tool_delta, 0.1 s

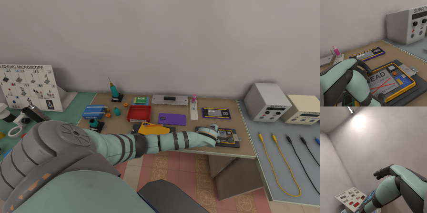R 472 500 -107, 55 -8 83, 76 -36 -54, 81, tips 13 -10 103, 18 89 104, 3 90 105. L 279 636 333, 53 85 -6, -12 0 -99, 36, tips 13 -6 94, 13 -73 95, 5 -37 62. Base. Head 37 45. Camera 658, -4 76 65, 100 5 0

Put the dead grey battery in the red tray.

R500500499 L496500506500500501501t501500501i500500500m500500500 B500500500 E499500
